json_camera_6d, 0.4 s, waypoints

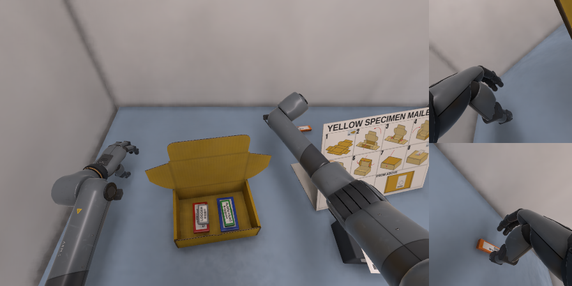R 301 -93 864, 29 56 78, 9 -82 56, 52, tips 17 13 124, 27 81 125, 6 81 124, -16 81 121. L -289 67 702, 8 26 96, -15 96 -25, 60, tips 17 -8 124, 27 -85 125, 6 -85 125, -16 -85 121. Base. Head 0 50. Camera 1454, 0 -64 -77
{"right": {"position": [0.301, -0.093, 0.864], "rotation": [-0.953, 0.087, 0.290, 0.095, -0.824, 0.559], "gripper": 0.052, "thumb": [0.017, 0.013, 0.124], "index": [0.027, 0.081, 0.125], "middle": [0.006, 0.081, 0.124], "ring": [-0.016, 0.081, 0.121]}, "left": {"position": [-0.289, 0.067, 0.702], "rotation": [0.986, 0.127, -0.113, -0.151, 0.957, -0.247], "gripper": 0.060, "thumb": [0.017, -0.008, 0.124], "index": [0.027, -0.085, 0.125], "middle": [0.006, -0.085, 0.125], "ring": [-0.016, -0.085, 0.121]}, "base": [0.000, 0.000, 0.000], "head": [0.001, 0.872]}

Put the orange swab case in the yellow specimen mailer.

{"right": {"position": [0.318, -0.065, 0.903], "rotation": [-0.953, 0.087, 0.291, 0.095, -0.822, 0.561], "gripper": 0.052, "thumb": [0.017, 0.013, 0.124], "index": [0.027, 0.080, 0.125], "middle": [0.006, 0.081, 0.124], "ring": [-0.016, 0.081, 0.121]}, "left": {"position": [-0.288, 0.067, 0.702], "rotation": [0.986, 0.127, -0.113, -0.151, 0.957, -0.247], "gripper": 0.060, "thumb": [0.017, -0.008, 0.124], "index": [0.027, -0.085, 0.125], "middle": [0.006, -0.085, 0.125], "ring": [-0.016, -0.085, 0.121]}, "base": [0.000, 0.000, 0.000], "head": [0.001, 0.872]}
